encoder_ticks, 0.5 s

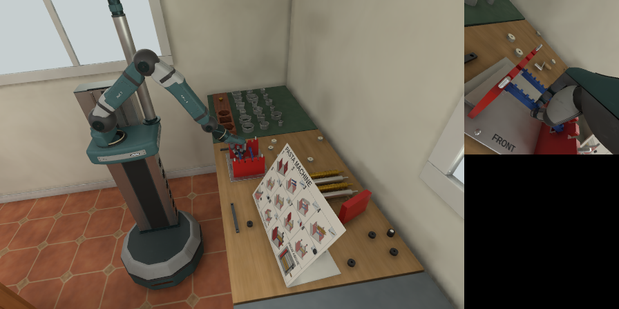R joints -82 43 109 -13 -5, 126 584 81, 6 7 -100, 6 100 7, 0, tips 15 38 124, 16 55 125, 7 45 63. Torso joints 727. Base. Camera 1100 440 865, -78 8 -62, 17 98 -8
1110,2533,3287,1901,1991,0,15,38,124,16,55,125,7,45,63,727,0,0,2048

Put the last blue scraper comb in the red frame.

1111,2539,3288,1893,1991,0,17,58,116,21,32,114,7,45,63,727,0,0,2048
